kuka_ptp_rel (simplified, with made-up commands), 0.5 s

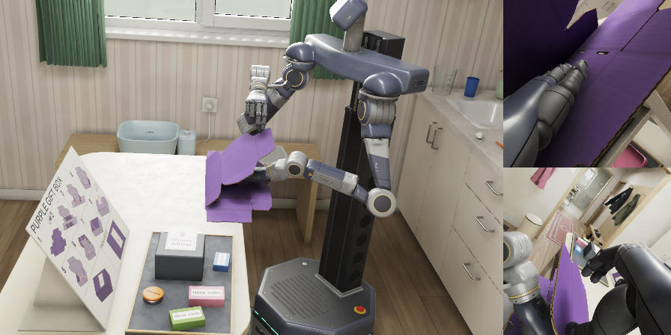R joints 52 37 -53 140 64 -82 1, 327 -48 1029, 27 39 -88, 51 72 48, 60, tips 15 9 124, 24 84 125, 6 84 125, -10 40 66, -21 39 60. L joints 67 22 -106 110 33 -48 -12, 378 -34 796, 20 -27 -94, -55 77 -33, 30, tips 55 -104 74, 27 -143 97, 4 -154 102, -17 -144 98, -40 -123 85. Torso joints 517. Base. Camera 1411 1448 1747, -52 -74 -43, -83 55 7

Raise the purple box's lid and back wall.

R: PTP_REL {A1 -1.75, A2 9.42, A3 10.71, A4 -10.90, A5 12.80, A6 2.59, A7 -5.26}
R: GRIP(60.8)
R: SET_thumb({thumb_x 0.2, thumb_y 0.9, thumb_z 1.0})
L: GRIP(14.9)
L: SET_ring({ring_x -0.4, ring_y -2.1, ring_z -1.3})
